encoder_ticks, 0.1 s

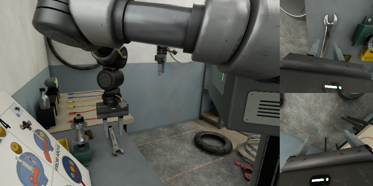R joints -18 125 14 117 -67 26 133, 396 -495 1008, 0 0 -100, 0 100 0, 110. L joints 101 8 -111 102 -69 7 129, 479 68 845, -1 0 -100, 81 58 0, 42. Torso joints 666. Camera 231 547 1146, 28 -92 -26, -96 -29 1
1838,3473,2210,3379,1286,2342,3556,110,3195,2141,783,3212,1266,2124,3517,42,666

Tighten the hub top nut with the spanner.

1837,3474,2210,3379,1287,2342,3557,110,3195,2141,783,3211,1266,2124,3516,42,666
